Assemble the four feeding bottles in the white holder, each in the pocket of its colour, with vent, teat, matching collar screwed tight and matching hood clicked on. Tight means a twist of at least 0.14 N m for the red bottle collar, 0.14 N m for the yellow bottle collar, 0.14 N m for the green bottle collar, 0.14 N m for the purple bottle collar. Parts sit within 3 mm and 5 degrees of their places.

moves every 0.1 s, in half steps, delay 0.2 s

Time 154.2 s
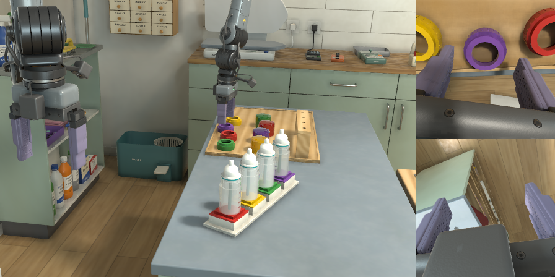C521 R437584444500600500405500531094e406561523 L519642675500600500463500407074e537501686

L502518500
L500504500
hold
L500498502500500498472
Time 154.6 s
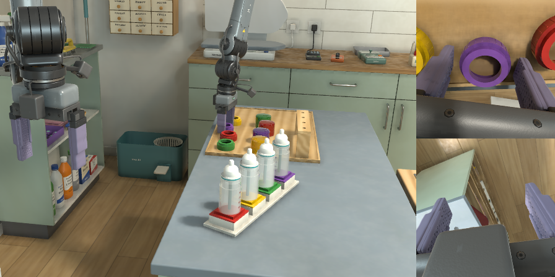C521 R437584444500600500405500531094e406561523 L519648675500600500463500407074e538505684

L500500500
hold
hold
hold
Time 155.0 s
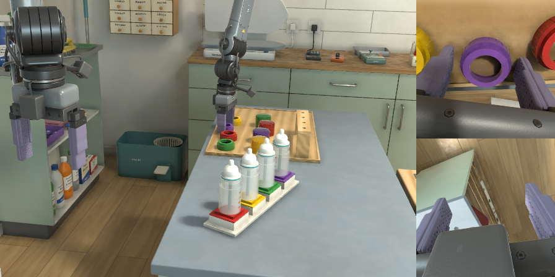C521 R437584444500600500405500531094e406561523 L519648675501600500463500407066e537505684

hold
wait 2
L500474500
L502450498500498500500
L508438481500492502500
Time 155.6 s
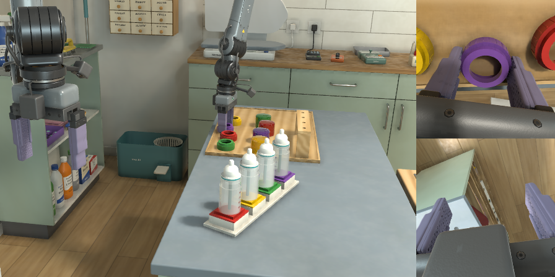C521 R437584444500600500405500531094e406561523 L519647675501600500463500407055e537503685

L514434454500480502500
L521446429500454500500
L527460412500428500500
L530466403500416500500
